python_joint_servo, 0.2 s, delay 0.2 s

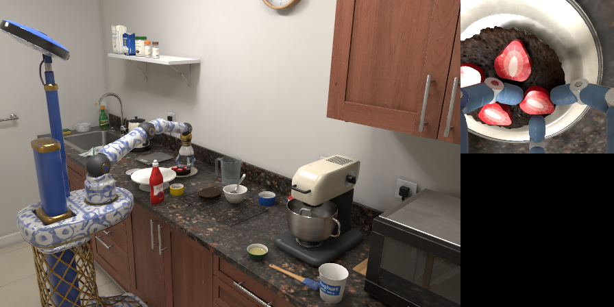R joints -15 66 -4 40 4 75 66, 682 152 33, -1 0 -100, 59 -81 -1, 31, tips 0 -24 133, 20 12 133, -20 12 133. Torso joints 576. Base. Camera -676 -1717 871, 65 70 -31, 74 -68 1
arm.servo_j([-0.264, 1.154, -0.075, 0.696, 0.072, 1.306, 1.159])
arm.gripper.move(0.031)
arm.move_thumb(0.000, -0.024, 0.133)
arm.move_index(0.020, 0.012, 0.133)
arm.move_middle(-0.020, 0.012, 0.133)
torso.move(0.576)
base.move(0.000, 0.000, 0.000)

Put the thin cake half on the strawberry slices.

arm.servo_j([-0.264, 1.153, -0.075, 0.698, 0.072, 1.305, 1.158])
arm.gripper.move(0.038)
arm.move_thumb(0.000, -0.028, 0.133)
arm.move_index(0.023, 0.013, 0.133)
arm.move_middle(-0.023, 0.014, 0.133)
